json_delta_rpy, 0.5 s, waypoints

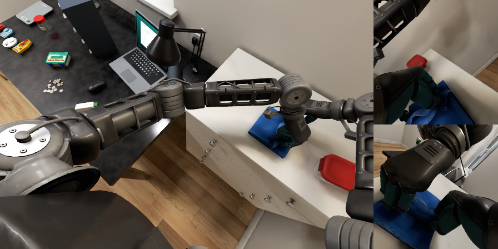R 663 -69 237, -1 0 -100, -15 99 0, 4, tips 20 38 123, 21 57 125, 4 56 124, -13 53 121. L 561 -86 245, 1 0 -100, 2 100 0, 1, tips 16 -40 123, 21 -58 125, 4 -55 125, -12 -51 121. Base. Head 47 69. Camera 198 41 806, 25 26 -93, 73 -69 0

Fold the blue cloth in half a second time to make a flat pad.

{"right": {"position": {"x": 0.2, "y": 0.0, "z": 0.0}, "rotation": {"roll": 0.2, "pitch": 0.3, "yaw": -0.3}, "grip": 0.42, "thumb": {"thumb_x": -5.3, "thumb_y": -19.5, "thumb_z": 1.4}, "index": {"index_x": -0.2, "index_y": 17.4, "index_z": 0.0}, "middle": {"middle_x": -0.1, "middle_y": 17.9, "middle_z": 0.3}, "ring": {"ring_x": 0.0, "ring_y": 22.1, "ring_z": -0.2}}, "left": {"position": {"x": -0.8, "y": 0.5, "z": -0.5}, "rotation": {"roll": -0.2, "pitch": -0.1, "yaw": -0.2}, "grip": 0.42, "thumb": {"thumb_x": -1.1, "thumb_y": 20.6, "thumb_z": 1.1}, "index": {"index_x": 0.0, "index_y": -16.6, "index_z": 0.2}, "middle": {"middle_x": 0.1, "middle_y": -19.1, "middle_z": -0.1}, "ring": {"ring_x": -0.3, "ring_y": -23.6, "ring_z": 0.3}}, "head": {"pan": -0.9, "tilt": -0.4}}
